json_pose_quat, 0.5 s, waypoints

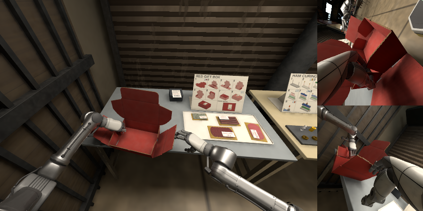R 524 -91 101, 37 47 -81, 50 63 59, 80, tips 11 3 134, 25 99 135, 6 99 135, -11 100 131. L 630 304 48, 49 -5 -87, 10 100 0, 0, tips 18 -43 123, 20 -57 123, 7 -49 66, -11 -47 60. Base. Head 5 41. Camera 137 7 728, 75 6 -66, 8 -100 0
{"right": {"position": [0.524, -0.091, 0.101], "rotation": [0.102, 0.311, 0.898, 0.295], "gripper": 0.080, "thumb": [0.011, 0.003, 0.134], "index": [0.025, 0.099, 0.135], "middle": [0.006, 0.099, 0.135], "ring": [-0.011, 0.100, 0.131]}, "left": {"position": [0.630, 0.304, 0.048], "rotation": [0.254, 0.048, 0.966, -0.012], "gripper": 0.000, "thumb": [0.018, -0.043, 0.123], "index": [0.020, -0.057, 0.123], "middle": [0.007, -0.049, 0.066], "ring": [-0.011, -0.047, 0.060]}, "base": [0.000, 0.000, 0.000], "head": [0.082, 0.721]}

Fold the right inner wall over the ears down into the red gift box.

{"right": {"position": [0.538, -0.019, 0.121], "rotation": [0.070, 0.218, 0.923, 0.310], "gripper": 0.081, "middle": [0.006, 0.100, 0.135], "ring": [-0.011, 0.099, 0.131]}, "left": {"position": [0.630, 0.304, 0.046], "rotation": [0.251, 0.048, 0.967, -0.014], "gripper": 0.001, "thumb": [0.019, -0.056, 0.117], "index": [0.021, -0.047, 0.118], "middle": [0.007, -0.048, 0.069], "ring": [-0.011, -0.046, 0.060]}}
